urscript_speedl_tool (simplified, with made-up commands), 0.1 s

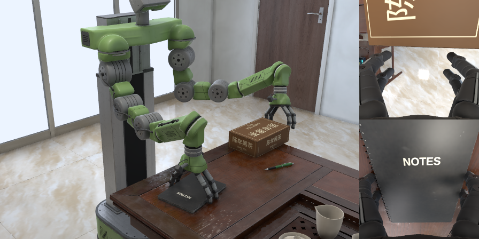R 45 762 1231, 0 100 -1, -79 1 61, 126, tips 18 -83 140, 18 83 141, -18 83 141, -18 -84 140. L 462 726 1743, -1 93 -36, -66 26 70, 100, tips 18 58 147, 18 -58 147, -18 -58 147, -18 58 147. Camera 769, 0 37 93, 100 0 0

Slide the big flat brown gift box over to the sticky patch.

right: speedl(in_tool([0.021, 0.000, -0.128, 0.00, 0.02, 0.08]), a=5)
right: rq_move(0)
right: set_thumb([0.000, 0.000, 0.000])
right: set_index([0.000, 0.000, 0.000])
right: set_middle([0.000, 0.000, 0.000])
right: set_ring([0.000, 0.000, 0.000])
left: speedl(in_tool([0.054, -0.002, 0.014, 0.00, 0.00, 0.00]), a=5)
left: rq_move(53)
left: set_thumb([0.000, 0.000, 0.000])
left: set_index([0.000, 0.000, 0.000])
left: set_middle([0.000, 0.000, 0.000])
left: set_ring([0.000, 0.000, 0.000])
